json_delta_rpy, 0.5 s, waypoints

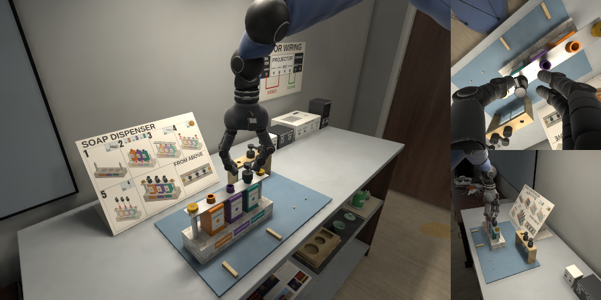R 619 203 1030, 0 1 -100, 51 86 1, 39, tips 0 -31 176, 15 30 178, -15 30 178. Base. Camera 165 552 1341, 77 -48 -42, -54 -84 -3

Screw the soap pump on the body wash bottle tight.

{"arm": {"position": {"x": 24.9, "y": 43.5, "z": -1.4}, "rotation": {"roll": -0.7, "pitch": 0.4, "yaw": 4.3}, "thumb": {"thumb_x": 0.0, "thumb_y": 0.3, "thumb_z": -0.1}, "index": {"index_x": 0.0, "index_y": 0.2, "index_z": 0.0}, "middle": {"middle_x": 0.0, "middle_y": 0.9, "middle_z": -0.1}}, "base": {"forward": 0.0, "left": 0.6, "turn_left": 0.0}}
